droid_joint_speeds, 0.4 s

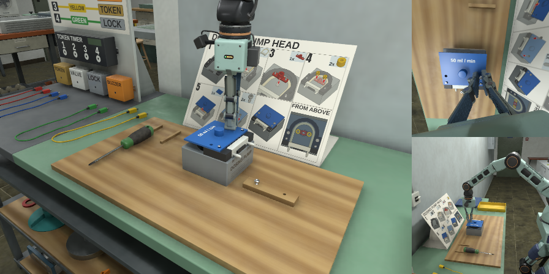R joints 4 46 -4 81 4 53 64, 610 -65 917, 0 0 -100, 95 30 0, 9. Torso joints 377. Base. Camera 65 -375 1191, 73 51 -45, 57 -82 0

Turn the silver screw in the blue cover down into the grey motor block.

[-0.30, 0.09, -0.52, -0.08, 0.50, 0.09, 1.90, 1.00, 0.000, 0.000, 0.000, 0.000]
